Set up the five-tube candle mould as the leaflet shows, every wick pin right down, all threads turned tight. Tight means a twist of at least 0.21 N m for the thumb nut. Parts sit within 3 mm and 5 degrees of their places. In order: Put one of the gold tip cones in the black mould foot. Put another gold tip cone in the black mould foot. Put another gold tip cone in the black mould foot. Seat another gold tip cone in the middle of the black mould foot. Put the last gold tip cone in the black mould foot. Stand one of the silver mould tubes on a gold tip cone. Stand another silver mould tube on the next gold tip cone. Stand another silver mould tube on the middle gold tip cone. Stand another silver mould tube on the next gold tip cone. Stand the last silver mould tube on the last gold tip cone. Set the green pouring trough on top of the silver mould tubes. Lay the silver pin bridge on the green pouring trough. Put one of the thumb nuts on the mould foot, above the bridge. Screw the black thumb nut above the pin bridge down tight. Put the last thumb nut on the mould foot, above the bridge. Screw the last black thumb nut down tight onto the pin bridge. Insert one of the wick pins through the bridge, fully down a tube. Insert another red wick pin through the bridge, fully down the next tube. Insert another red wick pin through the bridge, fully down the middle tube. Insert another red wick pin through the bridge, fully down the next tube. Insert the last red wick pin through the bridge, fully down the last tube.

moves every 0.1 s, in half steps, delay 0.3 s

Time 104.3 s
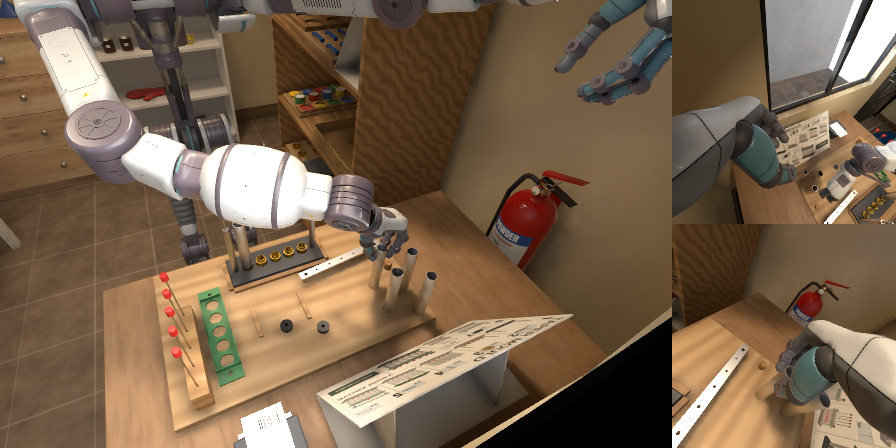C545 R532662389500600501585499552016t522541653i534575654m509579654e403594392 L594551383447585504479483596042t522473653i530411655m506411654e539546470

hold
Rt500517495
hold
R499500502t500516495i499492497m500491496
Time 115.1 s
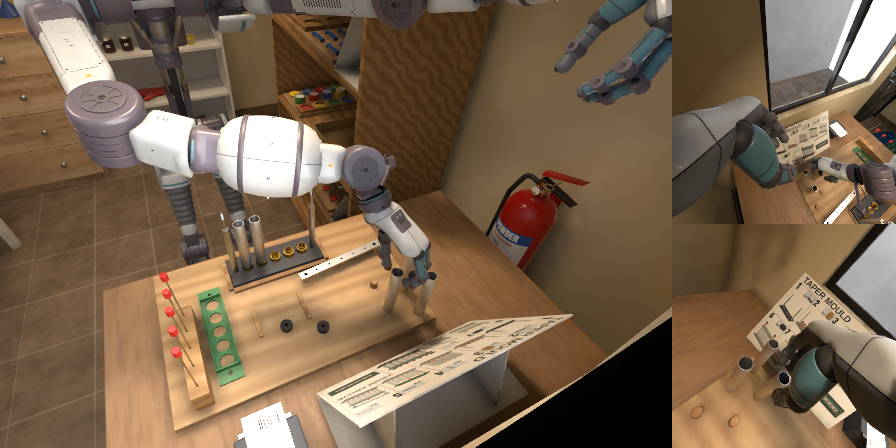C545 R540657372500600501573501431042t521527653i533589654m509589654e407584391 L594551383447585504479483596042t522473653i530411655m506411654e539546470

Rt500509500i500490500m500490500
R500500500t500504500i500495500m500495500
Rt500496500i500496500m500501500
Rt501504499i500499500m500497499
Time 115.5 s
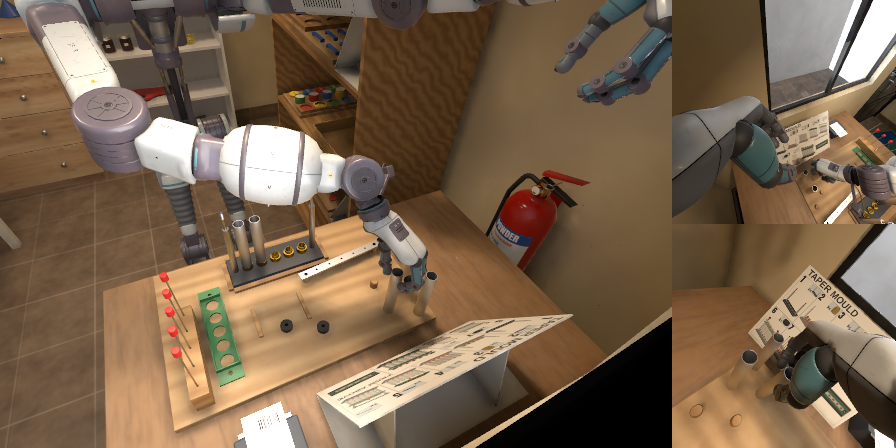C545 R540662372500600501573501431024t521536653i533581654m509580654e407588393 L594551383447585504479483596042t522473653i530411655m506411654e539546470

Rt502519494i499492497m500490496
Rt504532489i498487495m499484493
Rt502524492i498489496m499487495
R500498500
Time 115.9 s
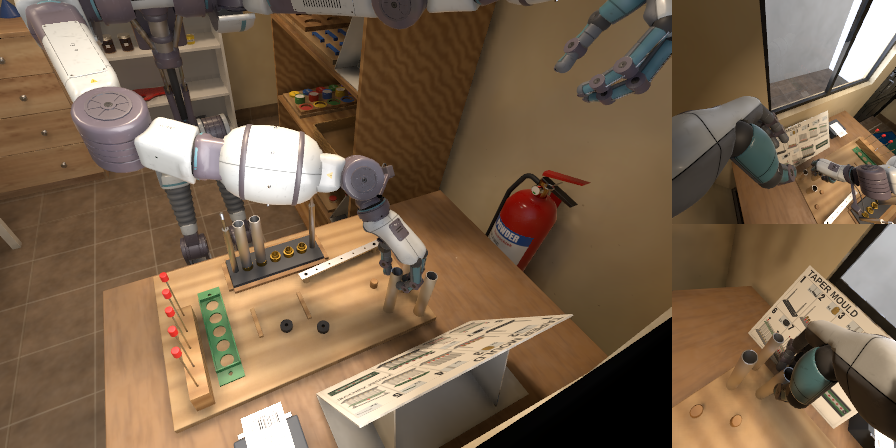C545 R540662372500600501573501431020t521537653i533577654m509578654e407588393 L594551383447585504479483596042t522473653i530411655m506411654e539546470

Rm500487495
hold
hold
hold
hold
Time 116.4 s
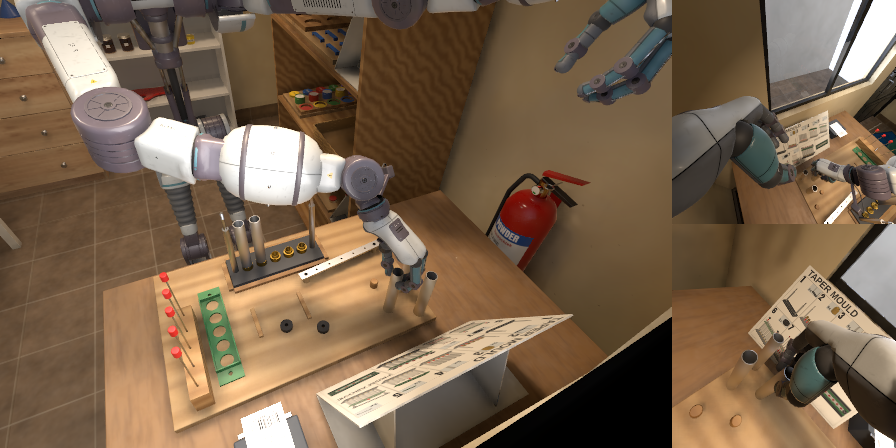C545 R540662372500600501573501431016t522540652i533575653m508577654e407588393 L594551383447585504479483596042t522473653i530411655m506411654e539546470

hold
R499498502
hold
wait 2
R500482500t501522493i499490497e499484494
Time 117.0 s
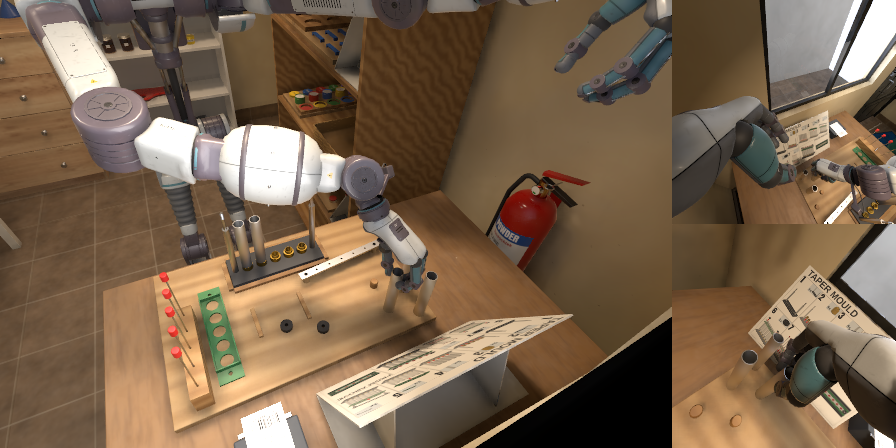C545 R540662372500600501573501431016t522540652i533575653m509577654e407588393 L594551383447585504479483596042t522473653i530411655m506411654e539546470

R500464500e497476490
R496460499t501523492m499486494e493476490
R486468505502502501500
R466470512502506501500t501525491i498489496m499485493
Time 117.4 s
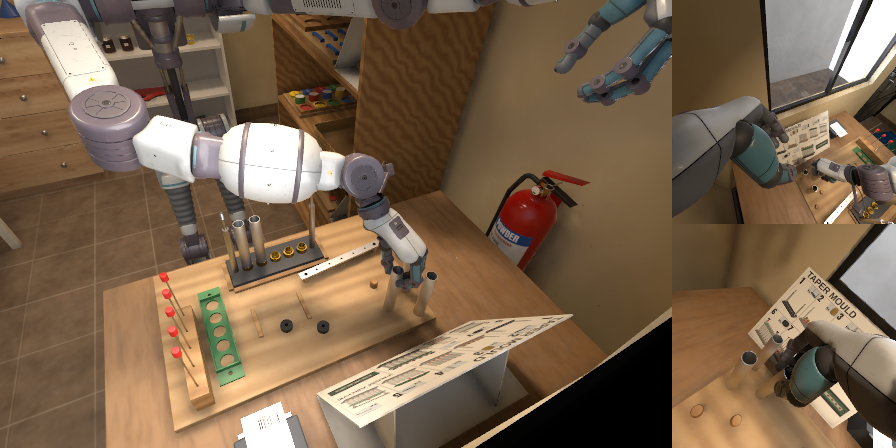C545 R540660372500600501573500431016t522540652i534575654m509577654e407587392 L594551383447585504479482596042t522473653i530411655m506411654e539546470

R445470519500506500500t502528490i497488496m499484493
R426470521500506500500t502529489m499483492
R413466524e422480453
R405466528502504501500t502528489e420478456
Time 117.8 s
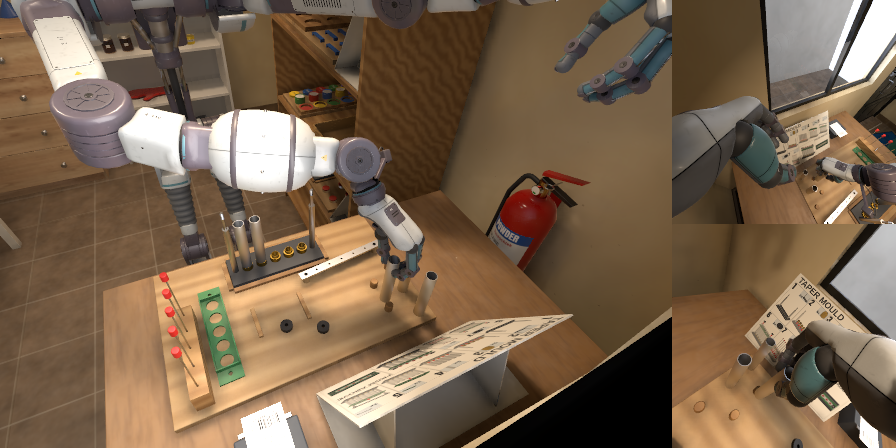C545 R535652374500600501571501429015t522540652i534575653m509577654e403582389 L594551383447585504479483596042t522473653i530411655m506411654e539545470

R404470530502506501500t502527490m500484493e422480463
R404476533503508502500
R406482534502508504500t501526491
R406492537502510504500
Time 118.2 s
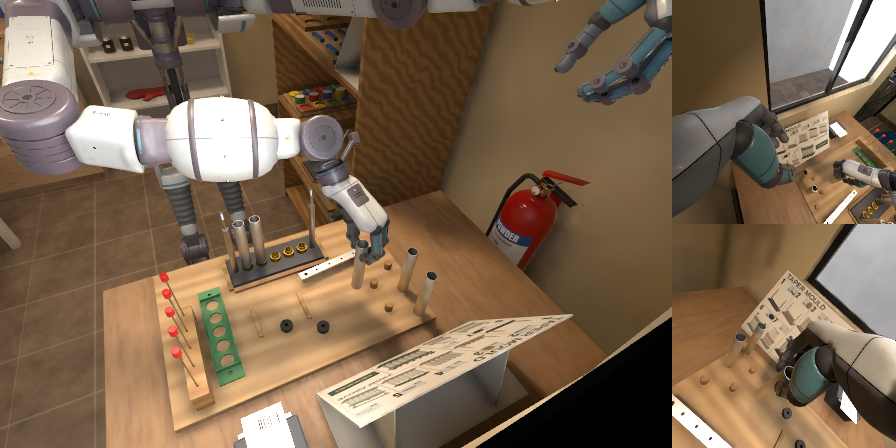C545 R516646380501600500568500427015t522541652i533575654m508577654e387579379 L594551383447585504479483596042t522473653i530411655m506411654e539545470

R405500538500510503500t501525491i498489496m500485493e436500481
R405508538500510503500t501524491e437500484
R407512539500510503500i499490496e439504488
R410514539503510502500t501523492m499486494e443510492
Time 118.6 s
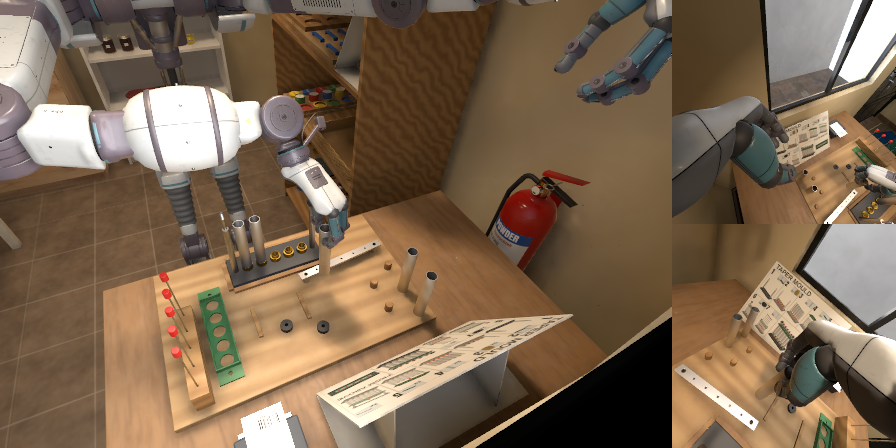C545 R496643387501600500563500422015t521540652i533575654m508577654e371578374 L594551383447585504479482596042t522473653i530411655m506411654e539545470

R418514535503510502500e449512494
R438516525500510503500
R462514516500510503500t501524491m499485493
R484510508
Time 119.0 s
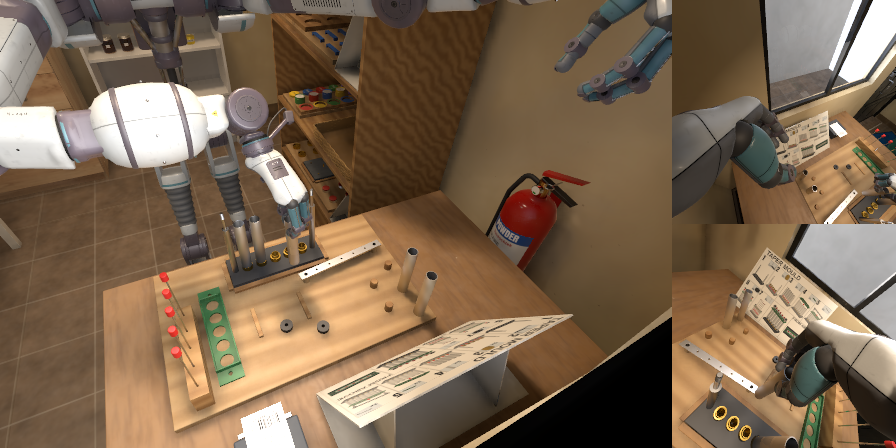C545 R477645395501600501558500418015t521540652i534574653m509577654e357579371 L594551383447585504479483596042t522473653i530411655m506411654e539545470

hold
Rt501526490i498489496m500484493
hold
R498500503t502527489
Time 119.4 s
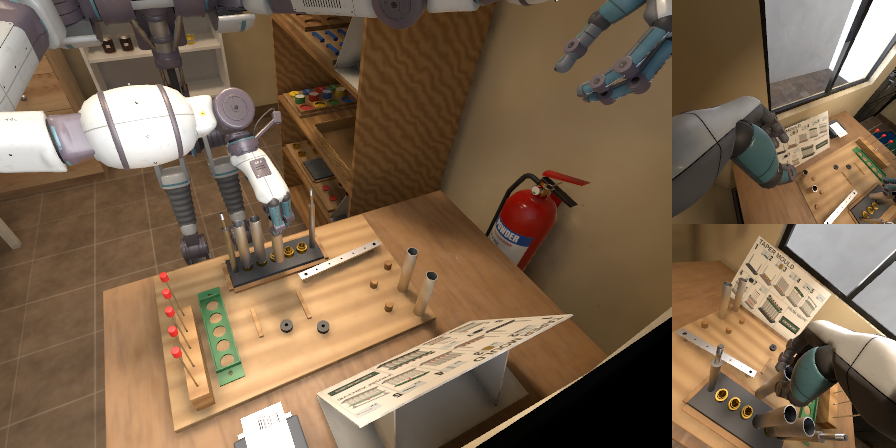C545 R470647398500600501553501415015t521540652i534574653m508577654e352582371 L594551383447585504479483596042t522473653i530411655m506411654e539546470

R493500515500502500500
R490502530499502502500
R486506537e509506502
R485512539e508506503
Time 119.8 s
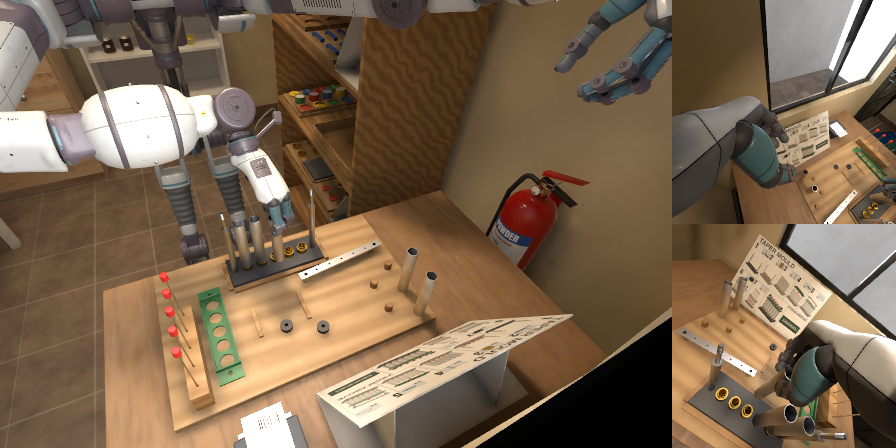C545 R469647399499600501553501415015t521541652i534574653m509577654e352582371 L594551383447585504479483596042t522473653i530411655m506411654e539546470

R488518529
R494520518
R497516508
hold
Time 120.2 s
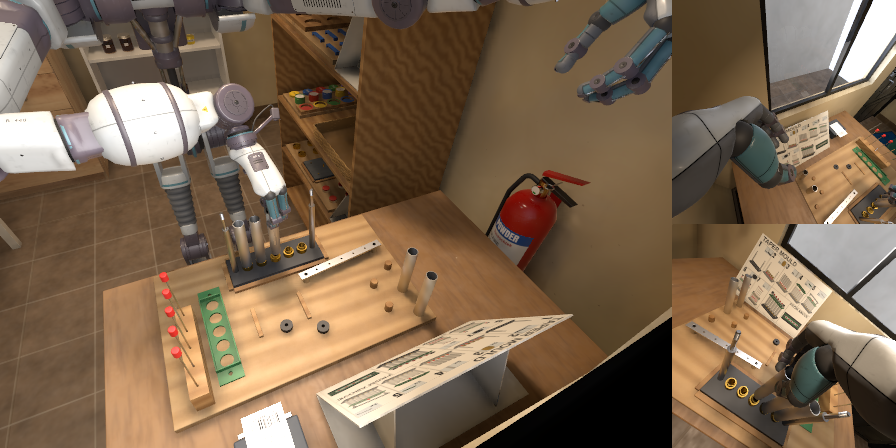C545 R467649406499600500552501415015t521541652i534574653m509577654e354583371 L594551383447585504479483596042t522473653i530411655m506411654e539545470

R500500500
hold
hold
R500500497
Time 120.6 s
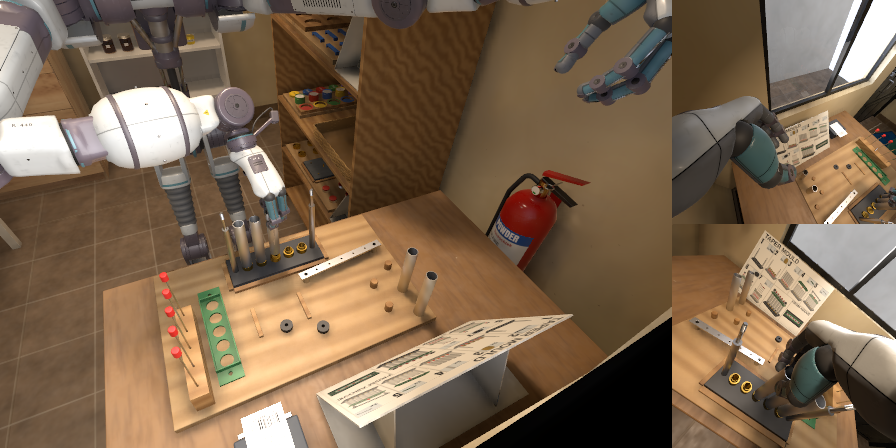C545 R466652408499600500552501415015t521541652i534574653m509577654e354586372 L594551383447585504479483596042t522473653i530411655m506411654e539545470

R500500493t501526490m499483492
hold
R501502498
R500506500
R499510502
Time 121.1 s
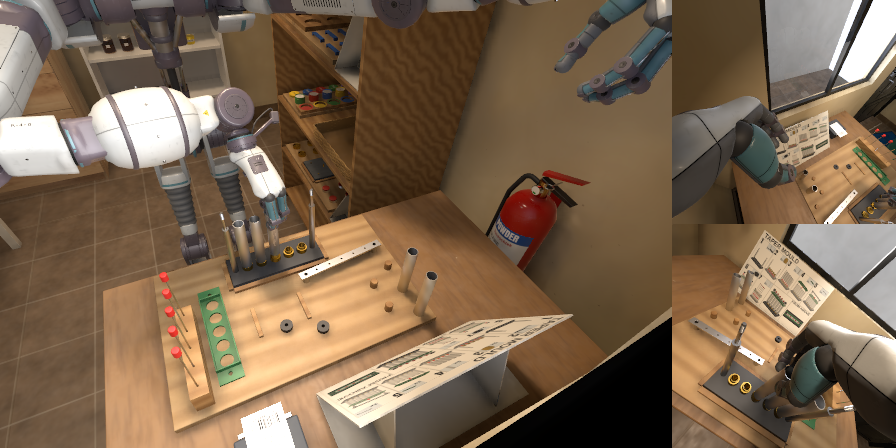C545 R466652407499600501552501415015t521541652i534574653m508577654e354586372 L594551383447585504479483596042t522473653i530411655m506411654e539545470

R499512502
R500510500
R501506498
hold
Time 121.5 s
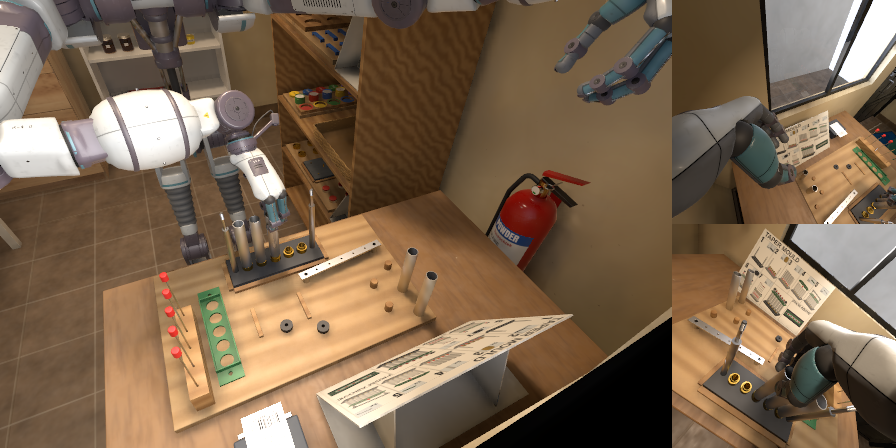C545 R466653407499600501552501415015t521541652i534574653m508577654e354586372 L594551383447585504479483596042t522473653i530411655m506411654e539545470

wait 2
Rt501513496i498494498m500491496
Rt499500500i500499500m500499500
Rt500499500i500501500m500501500
hold
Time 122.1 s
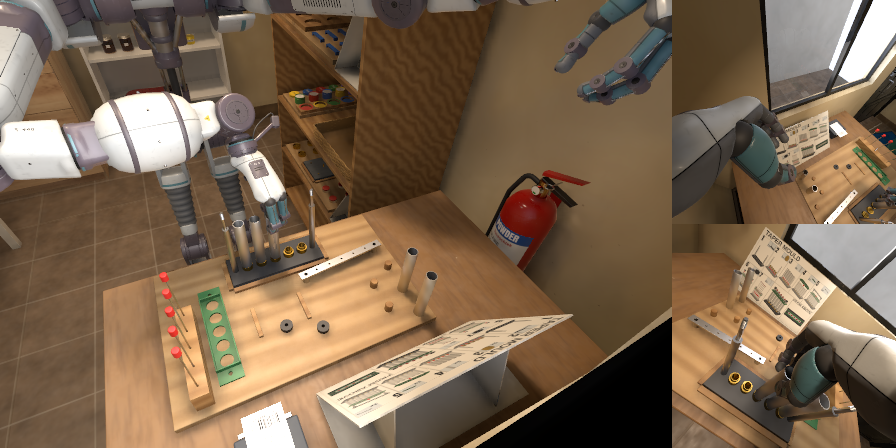C545 R466654407499600501552501415015t521541652i534574653m508577654e354587372 L594551383447585504479483596042t522473653i530411655m506411654e539545470

Rt500501500i500501500m500501500
Rt500500499i500501500m500501500
Rt500496500i500505500m500505500
Rt500493500i500509500m500507499
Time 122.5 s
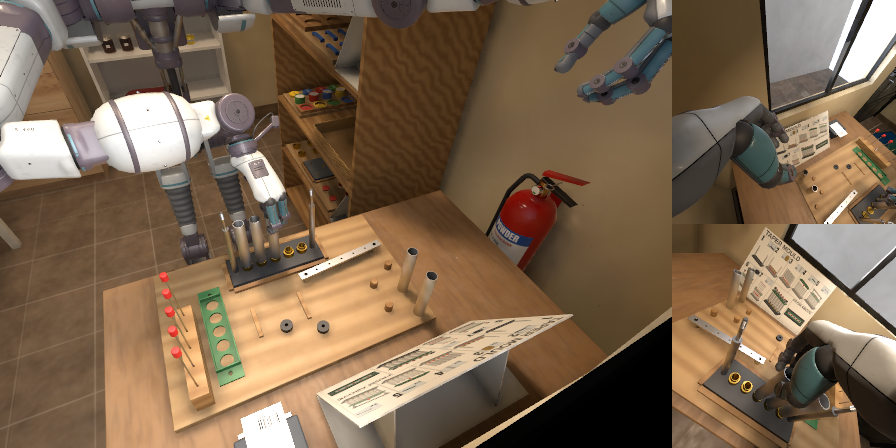C545 R466654407499600501552501415019t521538652i534576654m508579655e354587372 L594551383447585504479483596042t522473653i530411655m506411654e539545470

Rt500493501i499508501
Rt500496501i499504501m501502500
R500490500
R500470500e502478494
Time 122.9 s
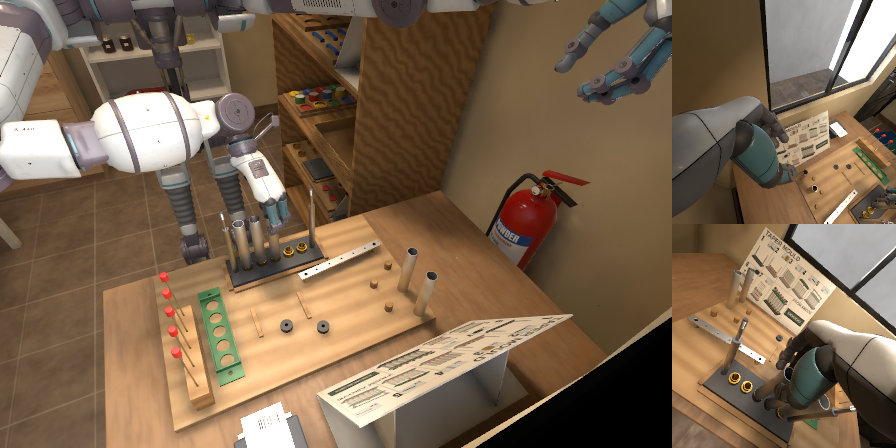C545 R466654407499600501552501415027t521535652i534581654m508583655e354587372 L594551383447585504479483596042t522473653i530411655m506411654e539545470

R503452500500496500500t501496500i500504500m500503500e502466491
R511446499500488500500m500504500e502462491
R532452492500482500500
R559464482500478500500t500499500
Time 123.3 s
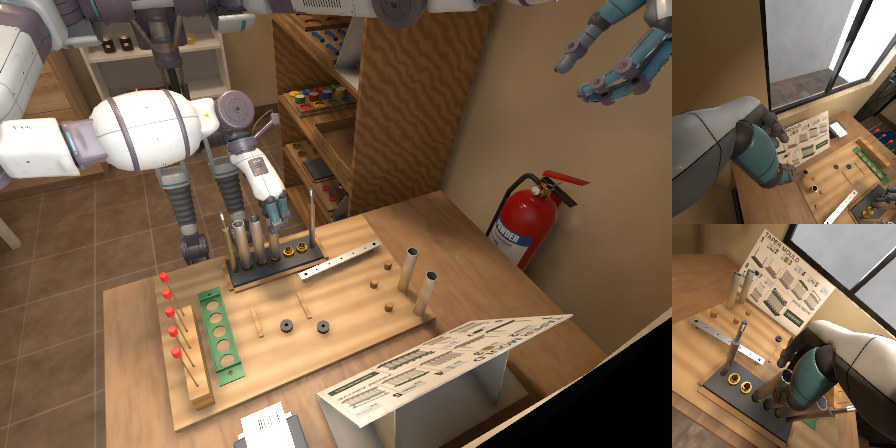C545 R466651407499600500552501415034t521530653i533585655m509586654e354585372 L594551383447585504479483596042t522473653i530411655m506411654e539545470

R585482474500474500500
R600496471500472500500e548486506
R607504469501470498500e554488509
R608508467501468498500e556494513
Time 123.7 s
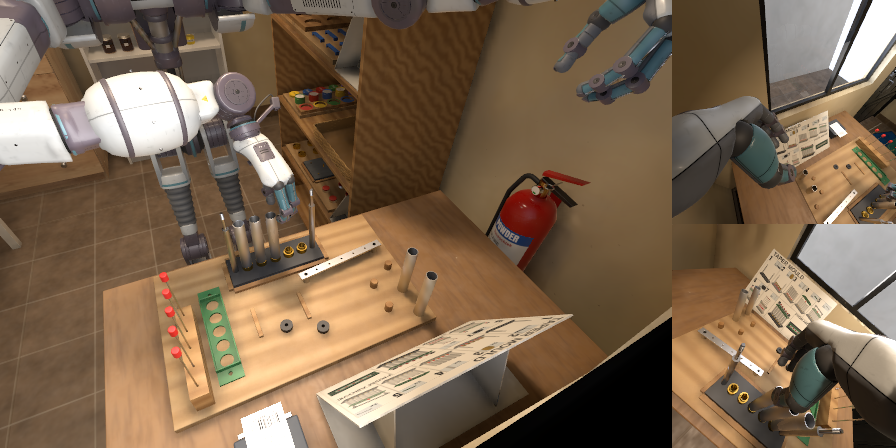C545 R473642405499600500562501422042t522527653i534589655m509589655e356578370 L594551383447585504479483596042t522473653i530411655m506411654e539546470

R607516469501470498500e559504515
R607516469501470496500e561506519
R606518470501472496500e566508523
R606518470501474496500e571508526
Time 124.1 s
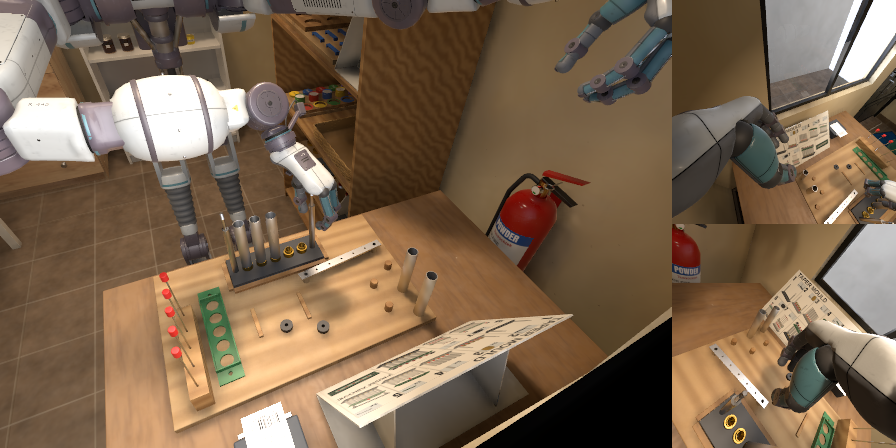C545 R495642399498600500578502437042t522527653i534589655m509589655e368576372 L594551383447585504479483596042t522473653i530411655m506411654e539546470

R608520474501474496500
R609520473500476497500
R608520474500478497500
R604522476500478497500
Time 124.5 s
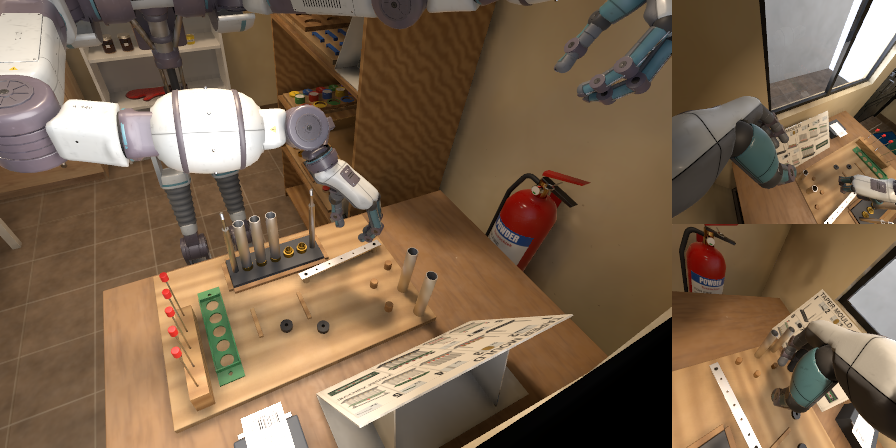C545 R517645392498600501589502454042t522527653i534589655m509590655e384576377 L594551383447585504479483596042t522473653i530411655m506411654e539546470

R589524480498482496500
R565522484498488496500e560514546
R537516491498494496500e535506530
R515508497e513504513
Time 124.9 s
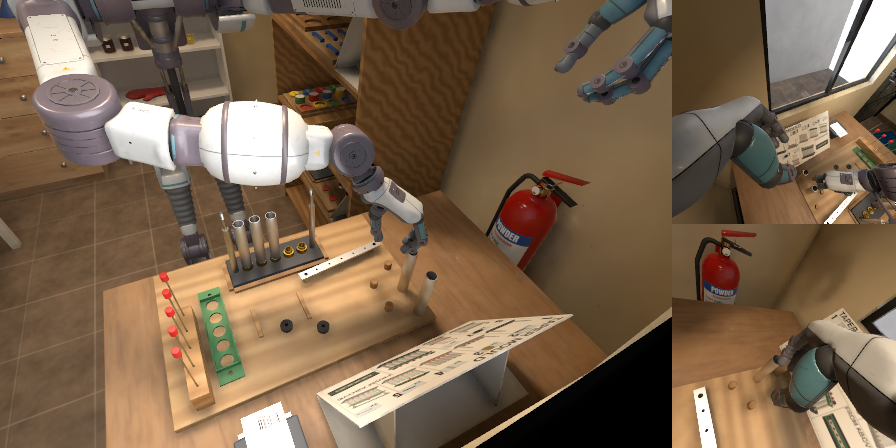C545 R540649387498600502596502471042t522527653i534589655m509590655e403580388 L594551383447585504479483596042t522473653i530411655m506411654e539546470

R501504498
hold
hold
hold
